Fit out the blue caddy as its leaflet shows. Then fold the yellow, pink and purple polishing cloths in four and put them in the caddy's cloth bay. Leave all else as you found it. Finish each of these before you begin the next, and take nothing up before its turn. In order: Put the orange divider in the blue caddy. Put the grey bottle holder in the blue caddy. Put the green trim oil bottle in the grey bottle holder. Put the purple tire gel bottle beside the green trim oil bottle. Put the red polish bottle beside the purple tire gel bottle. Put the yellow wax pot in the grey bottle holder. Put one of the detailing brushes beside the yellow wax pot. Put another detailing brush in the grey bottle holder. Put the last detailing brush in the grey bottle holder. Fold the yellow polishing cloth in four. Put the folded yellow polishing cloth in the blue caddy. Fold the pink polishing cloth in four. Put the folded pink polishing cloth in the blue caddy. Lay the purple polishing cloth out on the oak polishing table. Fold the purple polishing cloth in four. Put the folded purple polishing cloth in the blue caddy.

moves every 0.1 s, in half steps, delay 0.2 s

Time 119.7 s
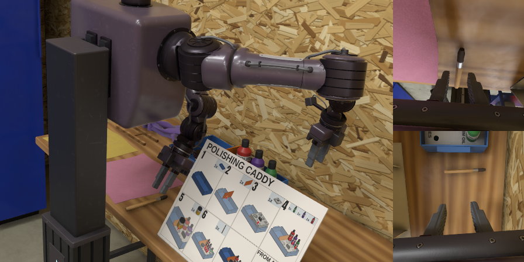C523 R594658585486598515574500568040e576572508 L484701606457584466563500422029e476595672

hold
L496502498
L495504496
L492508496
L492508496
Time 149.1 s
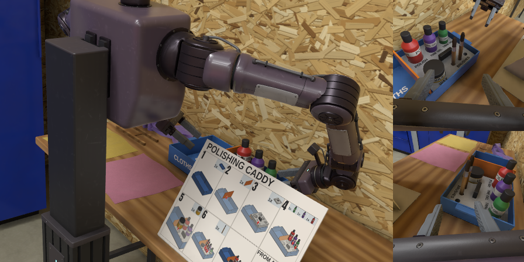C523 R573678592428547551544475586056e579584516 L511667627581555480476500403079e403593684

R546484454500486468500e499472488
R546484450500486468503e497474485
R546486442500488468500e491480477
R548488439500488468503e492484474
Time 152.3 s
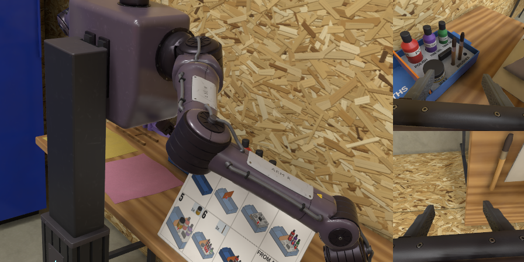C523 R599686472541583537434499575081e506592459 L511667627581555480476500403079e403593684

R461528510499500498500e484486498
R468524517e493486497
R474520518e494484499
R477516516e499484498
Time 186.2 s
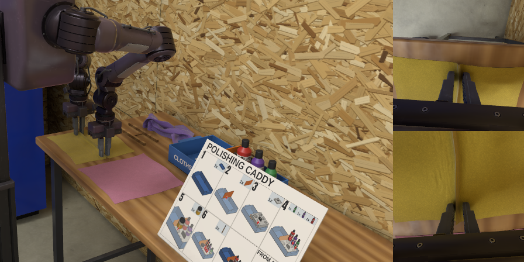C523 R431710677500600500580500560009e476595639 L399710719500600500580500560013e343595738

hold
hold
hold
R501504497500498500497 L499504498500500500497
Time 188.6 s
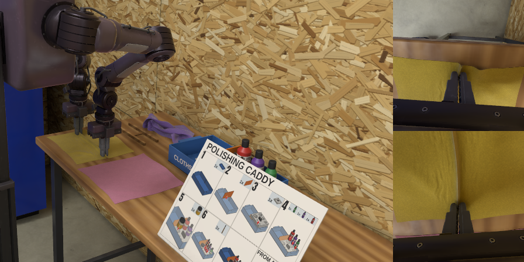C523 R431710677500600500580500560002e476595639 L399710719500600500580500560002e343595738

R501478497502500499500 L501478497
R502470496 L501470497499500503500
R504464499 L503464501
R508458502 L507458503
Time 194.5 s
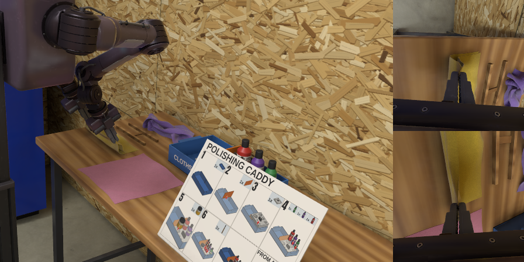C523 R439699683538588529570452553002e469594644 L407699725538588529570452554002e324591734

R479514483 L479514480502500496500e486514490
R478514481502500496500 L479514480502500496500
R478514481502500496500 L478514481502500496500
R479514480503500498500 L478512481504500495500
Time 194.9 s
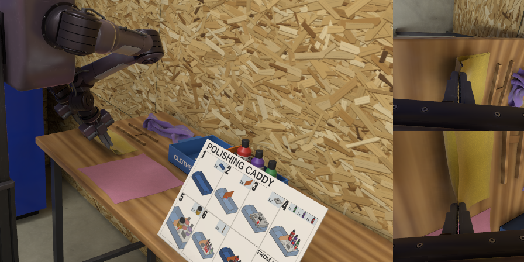C523 R434703679540586531568449552002e465601645 L402703721540586531568449552002e320593732

R479512480503500498500 L478514481e489514491
R482512483502500496500 L483512482502500496500e489514491
R484510487e486524497 L486508486
R488506489502500499500e496526491 L489506488
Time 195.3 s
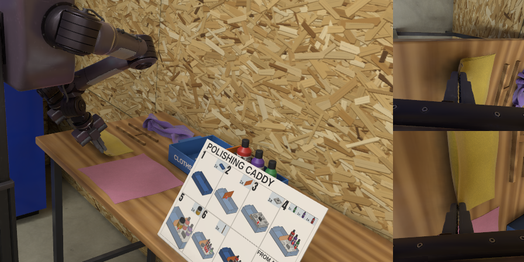C523 R430706676542585532567447551002e460605645 L397706718543584532567446551002e318596730

R494504492e499520491 L492504491502500499500
R497502492502500499500e498512494 L496502493
hold
hold
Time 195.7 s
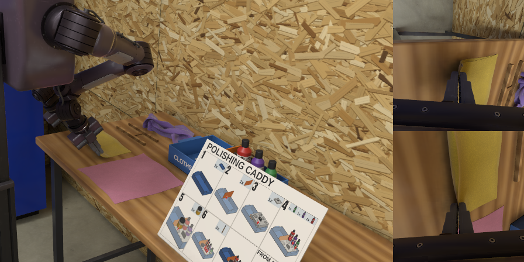C523 R428707674543584533567446551002e460610644 L395707717544584533566445551002e318597730

hold
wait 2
R500498500
hold
hold
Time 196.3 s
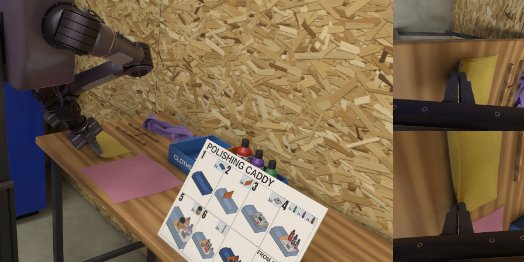C523 R428707674543584533567446551002e460610644 L395707717544584533566445551002e318597730

hold
R501498497500500500514 L501498497500500500514
hold
hold
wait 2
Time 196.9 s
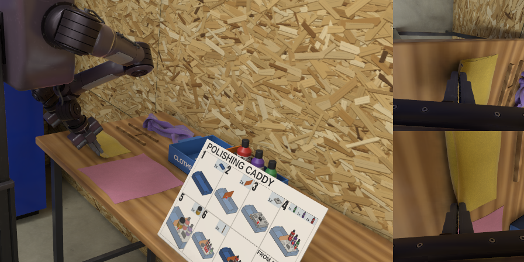C523 R428707674543584533567446551002e460609644 L396707717543584533566446551011e318597730

hold
R498498497500500500490 L498498497500500500490
R497496495 L497496495
R496492493500500500492 L496492493500500500492
R493490493 L494488492
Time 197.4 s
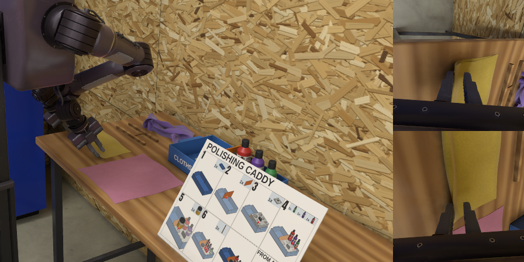C523 R428707674543584533567446551016e460610644 L395707717543584533566446551016e318597730

R492486491500500500510 L493484493501502502500
R492478491498500501500e498482511 L493478493499502503510
R497472495496502505506e508468512 L498472494496500505513
R502468499494500509500e521462506 L502468499494500509500
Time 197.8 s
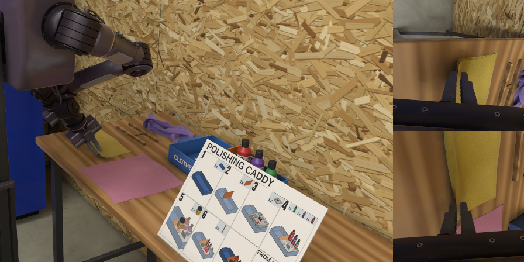C523 R426705673543584532567446551014e459608645 L394704716543584532567446551012e315594729

R509462503492500510504e534454501 L509462503492500513504
R517456508490500514500e539440498 L517456508490500514500
R521454513487500516503e546430493 L521454513488500515503
R523452516488500518500e545422489 L523452516488500518500
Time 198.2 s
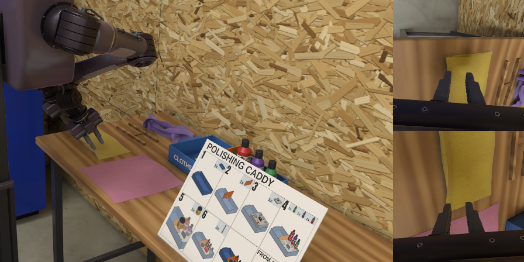C523 R427698674538588529570452553023e463601645 L395698716538588528570453553023e313590728

R523454516489500517500e539434483 L524454518488500518500
R522460514490500514500e534454479 L520460516488500515500
R519470511492500510504 L517468511492500513504
R513476508494500506500 L513476508496500508500
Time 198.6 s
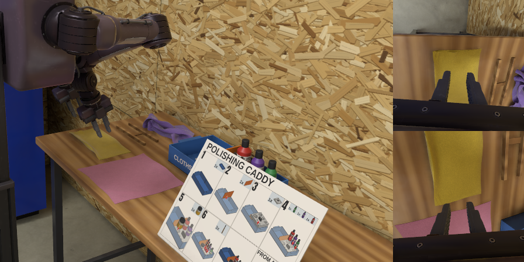C523 R432688677527594521575466557026e473585643 L400688720528594520575466556026e317588732

R507486503496500505500 L507486503496500505500
L502494499
R501498497 L501498497501500502500
hold
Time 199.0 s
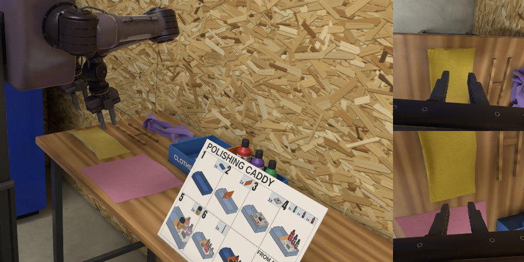C523 R435683680521597516577474559030e478581639 L403683722521597515577474558030e323587734

hold
B500500504
B500500515
B500500531
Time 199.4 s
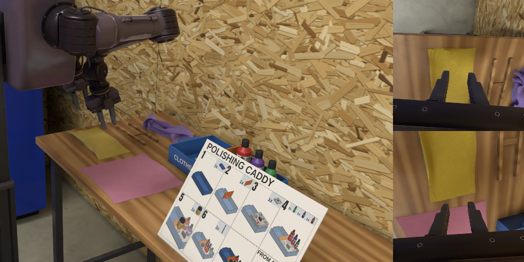C523 R435683680521597516577474559030e478581640 L403683722521597516577474558030e323587734

B500500546
B500500557
B500500564
B500500568
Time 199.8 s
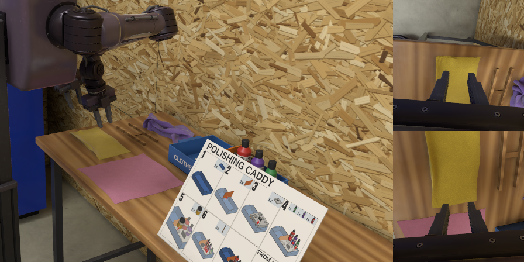C523 R427683686519597518570474567030e473581653 L391683724519597518570474566030e307587726

B500500567
B500500562
B500500553
B500500541
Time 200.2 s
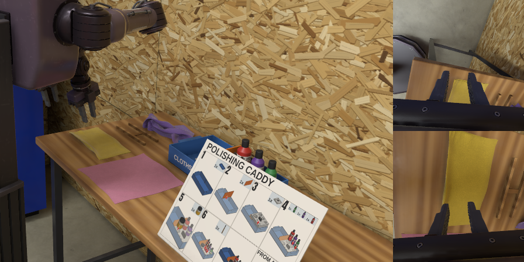C523 R411683694515597521555474580030e463581672 L367683725515597521555474579030e286587710

B500500527
B500500512
hold
hold
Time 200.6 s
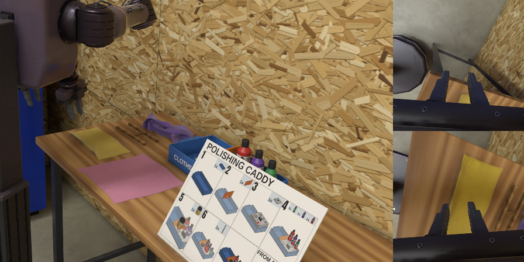C523 R401683698512597523545474585030e457581679 L355683723512597523546474585030e277587701

R506500501500496502500 L507500493500496500500 B500500501
R511502504498490502500 L514502486498490498500
R517504507498484502500 L521504480496486499500
R522506513497480505503 L528506475494482499503
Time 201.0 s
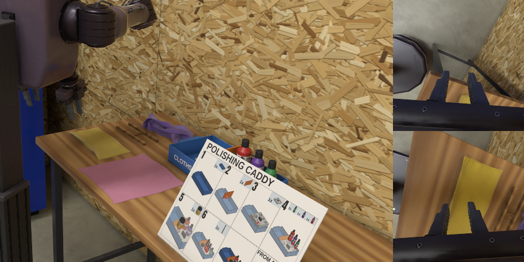C523 R402683698511597523544475586030e459581678 L356683722512597523544474586030e279588702

R529508518497476509500 L540508469493478497500
R533510519497472509505 L547508466493474497504
R535510517495468507500 L549508464491470497500
R533508517495468507500 L549510466491470497500
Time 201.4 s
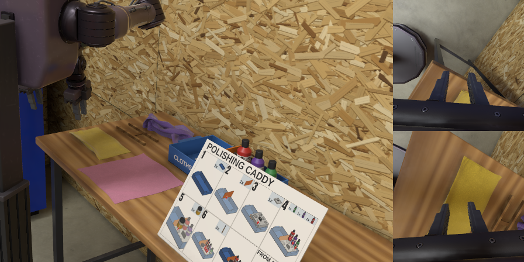C523 R407685702503598522529478593035e469579674 L363685717511597520530478593031e287592709

R531510515493468507500 L550510468493470495500
R529510516493468507503e526490484 L552510468493470495504e561520527
R527510514495468507500e520492487 L554510469493472495500
R528510512493470507500e515494490 L556510473493472493500
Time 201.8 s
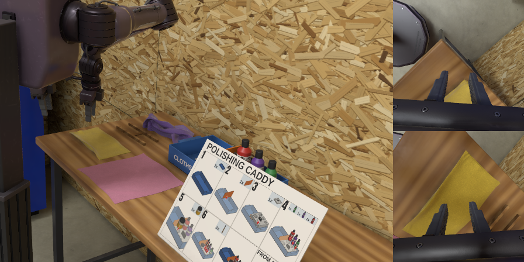C523 R415687706493598516507484598038e477577670 L374687710510598516507483598038e300597715

R528510508493470505500 L558510473493470493500
R526508508493468505503 L559510475493470493503
R523512506493468505500 L559510478495470493500
R523514504492470503500 L559512478497470492500
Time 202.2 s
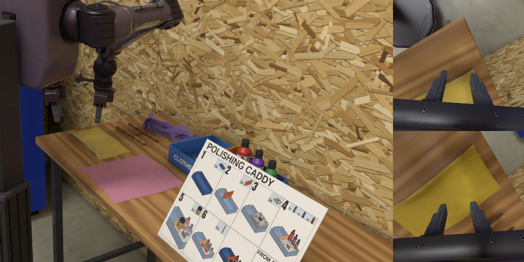C523 R420690709486599509483489598041e480576668 L387690704511599513484489598041e313603718

R522516501490470504500 L560514480496470490500
R522516501490468504500 L560516482496470490500
R522518499492470501500e491522506 L556518485497470492500e550522494
R520520497494474501500e494534503 L553522488497474492500e543518493
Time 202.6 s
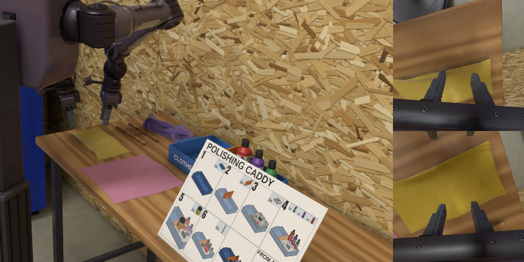C523 R425693710482598499464494593041e479577669 L398693700514598512464493593041e322608718

R516524498494478501500e490534504 L545524491497478492500
R512526498494482501500 L535524490499482494500
R508522497496488501500 L523522492499488496500
R506518497498492500500e490522504 L514518496499492496500
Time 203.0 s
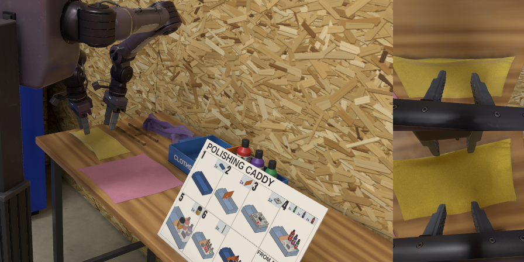C523 R430699710481598489444499583041e476583670 L411699698517598513444499583041e333614716

R502514498e494524501 L506514497
R500510498e496522501 L502510498
R500506498
L498500498
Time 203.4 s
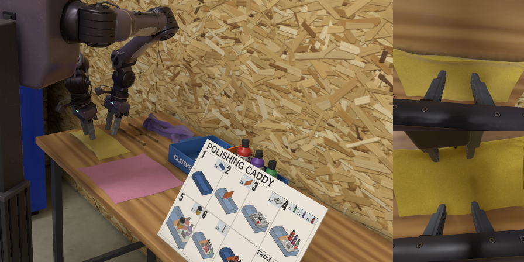C523 R431703710482597486439500580041e475587670 L414703697518597514439500580041e334616715

hold
hold
R498504498 L498504498
R498510498 L498512500
R498516498 L498520500
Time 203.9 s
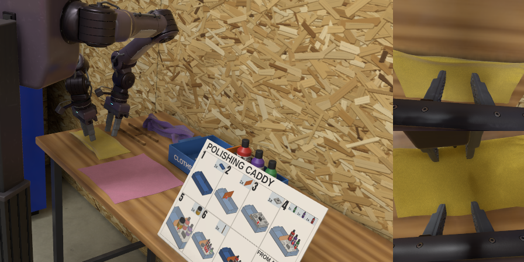C523 R431703710482597486440500580041e475588670 L414703697518597514440500580041e334616714

R498520498 L498522498
R498518498 L498518498
R498512498 L498512500
R498506498
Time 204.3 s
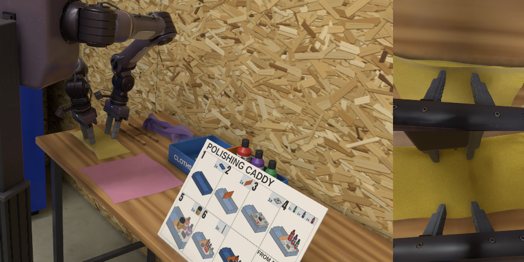C523 R431707710482597486440500580041e474590671 L414707698518597514440500580041e334618714

L500502498
hold
hold
hold
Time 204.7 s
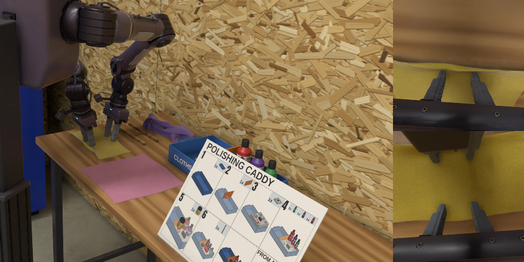C523 R430709711482597486440500580041e473592671 L414709698518597514440500580041e334618713

R500500498
R499502496 L498502498
L500504500
R499502496 L500506500
R498504498
R498506498
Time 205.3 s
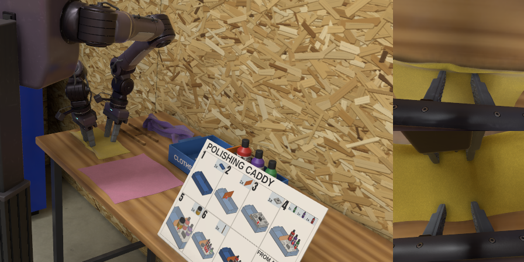C523 R430709710482597486440500580041e473592671 L414709698518597514439500580041e334618713

R497506496
R497506496500498500495 L498504498500500500495
hold
R497506496500500500500 L500506498
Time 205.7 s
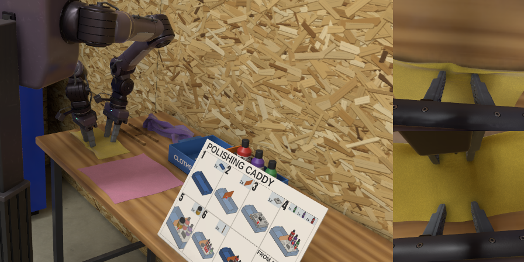C523 R430710710482597486440500580041e473592671 L414710698518597514439500580041e334618713

hold
R499504496 L498504498
hold
R499506496
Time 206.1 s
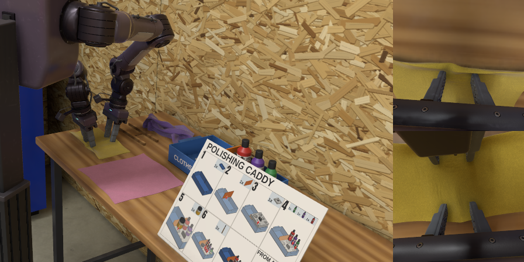C523 R430710710482598487439500580037e473592671 L414710698518597514439500579041e334618713

hold
R499506496500500500495 L499504496500500502495
R499504496
hold
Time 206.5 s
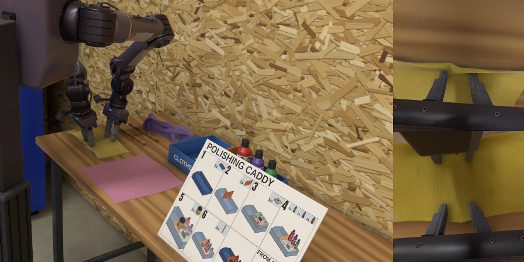C523 R430710711482597486439500580037e473592671 L414710698518597514439500579032e334619713

R499506496
L500506498
hold
R499504496500500500495 L500506498500500500495
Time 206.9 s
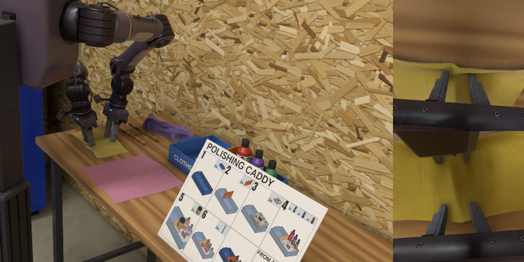C523 R430710711482597486439500580032e473592671 L414710698518597514439500579032e334619713

R499506496
hold
hold
L498506498
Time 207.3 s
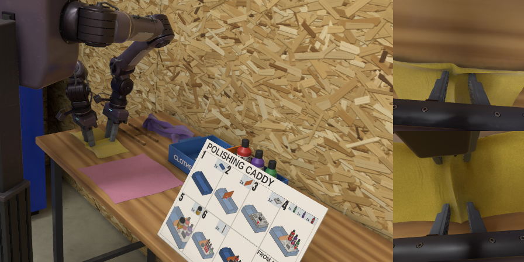C523 R430710710482598487440500580028e473592671 L414710698518597514439500579031e334619713

R499504496
R499504496500500500495 L498506498500500500495
R499506496
hold
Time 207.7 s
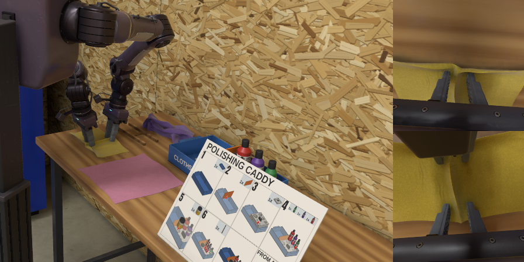C523 R430710710482598487440500580028e473592671 L414710698518597514439500580023e334619713

hold
hold
hold
R499504496500500500495 L498506498500500500494
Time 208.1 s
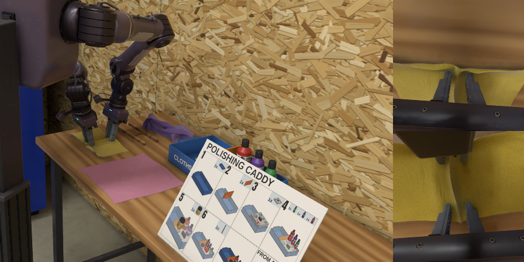C523 R430710710482598487440500580023e473592671 L414710698518597514439500579023e334619713

hold
R500506498
hold
R499506496500500500494 L498508498498500500495
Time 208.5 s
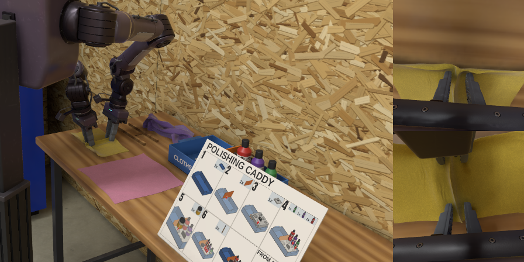C523 R430710710482598487440500580019e473592671 L414710698518597514439500579018e334619713

hold
R500504498500500500496 L498506498500500502495
hold
R499506496500500500497 L499506496500502500497
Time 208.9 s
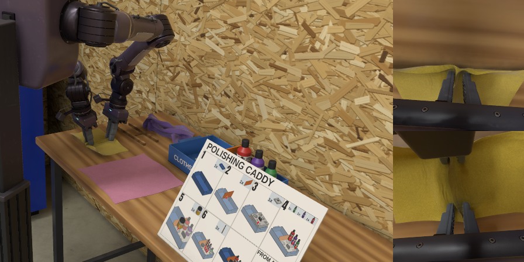C523 R430710710482598487440500580010e473592671 L414710698518597514439500579010e334618713

hold
L499506494
hold
L499504494
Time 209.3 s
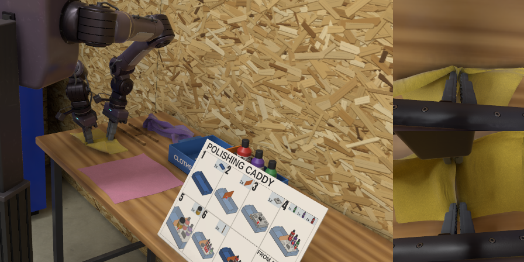C523 R430710710482598487440500580005e473592671 L414709698518597514440499580006e334618713

hold
hold
R499504496
hold
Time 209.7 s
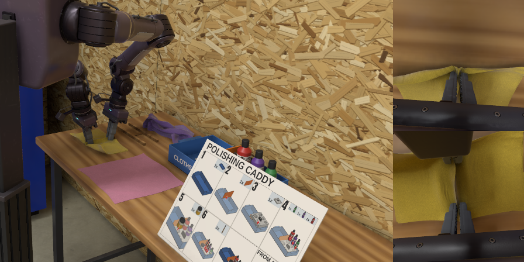C523 R430710710482598487440500580005e473592671 L414709698518597514440499580005e334618713

hold
R499506496
L499506496
hold
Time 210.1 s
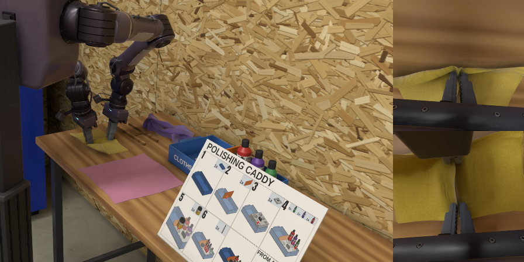C523 R430710710482598487440500580005e473592671 L414709698518597514440500580005e334618713

hold
L499504496
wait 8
L499506496
hold
L499504496
hold
hold
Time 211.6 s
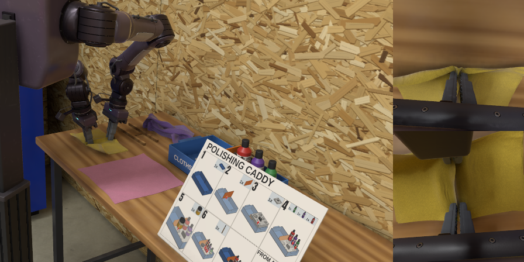C523 R430710710482598487440500580005e473592671 L414709698518597514440500580005e334618713

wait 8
L499506496
hold
L497504496
hold
hold
hold
L499506496
hold
hold
hold
L499504496
hold
hold
hold
L499506496
hold
hold
L499504496
hold
hold
L499506496
hold
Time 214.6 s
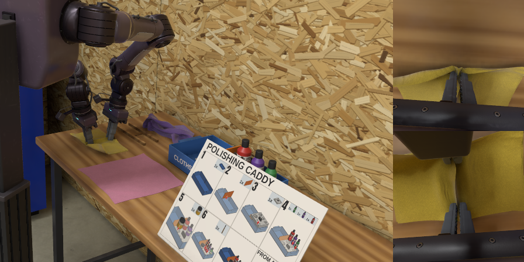C523 R430710710482598487440500580005e473592671 L414710698518597514440500580005e334619713

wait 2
R501502496 L499502496
R501500496 L499500496
R500496498498500500495 L499496496
R500490498 L497490496
R500482498 L497484496500498500495
R500478498 L499478496
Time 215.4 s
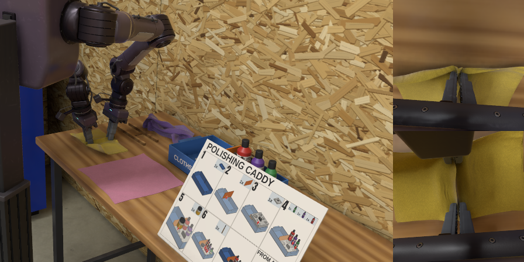C523 R430709710482597486440501580003e473592671 L414709698518597514440500580004e334618713

R500474498500498502500 L500474498
R500470498 L500470498
R500466498500500500500 L500466498498500500500
R500462498 L500462498
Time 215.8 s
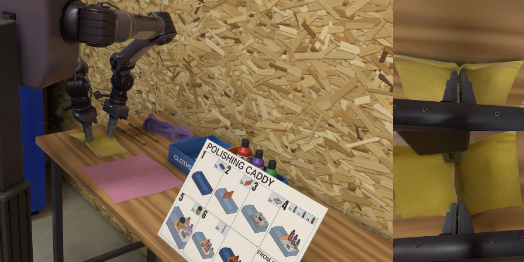C523 R430704710482597486439500579002e475588670 L414704698518597514439500579002e333617714

R500458498 L498460498500500500500
R500456498 L500456498
R500456498 L500456498e508476513
R502454498 L499456496e511466517
